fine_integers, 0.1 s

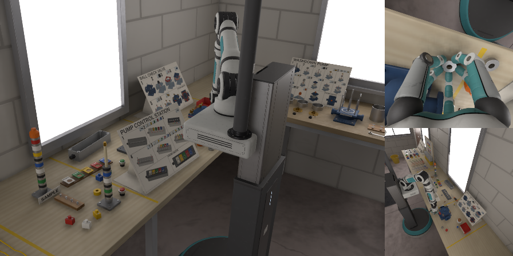R 284 -328 796, 0 0 -100, 61 79 0, 28, tips 0 -22 148, 21 -7 147, 13 18 148, -13 18 148, -20 -6 147. Base. Camera -506 1332 1744, 44 -79 -43, -86 -51 4
28357,-32774,79586,10198,29714,-21,2845,0,-2182,14784,2116,-689,14749,1310,1820,14770,-1331,1808,14762,-1970,-627,14726,0,0,0

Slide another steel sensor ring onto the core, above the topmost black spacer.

28355,-32692,79904,10191,29723,-1,1392,0,-1542,14471,1424,-445,14391,863,1220,14410,-882,1208,14403,-1370,-428,14375,4,4,2
